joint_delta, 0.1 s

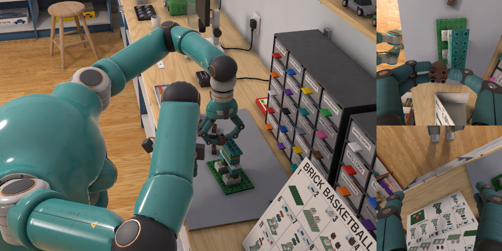R joints 124 63 -60 120 118 -101 6, 366 -102 278, 0 1 -100, 9 100 1, 126, tips 0 -75 146, 12 74 147, -12 74 147. L joints 102 83 -63 118 -78 92 80, 441 245 165, 0 -1 -100, 95 32 0, 24, tips 0 21 128, 12 -20 130, -12 -20 130. Torso joints 403. Base. Camera 446 -827 955, -8 82 -57, 100 9 -1

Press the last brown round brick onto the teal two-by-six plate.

R501500500500500500500500 L486502493436484502475485t500491495i500508496m500511495 B500500500
